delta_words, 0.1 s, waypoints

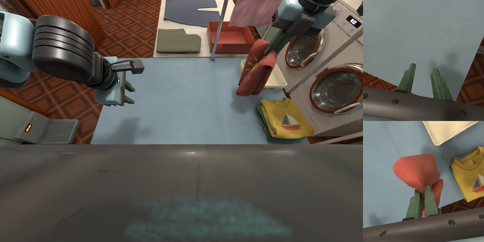R 287 246 375, -8 99 10, 95 11 -28, 6. L -170 320 259, 7 94 34, 0 34 -94, 31. Base. Head 0 63. Camera 1320, 0 89 45, 100 0 0

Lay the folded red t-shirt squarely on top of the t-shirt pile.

R right 53 near 7 tipaway 2 cw 23 tipleft 2 open 1 L right 0 B500500500 E501499
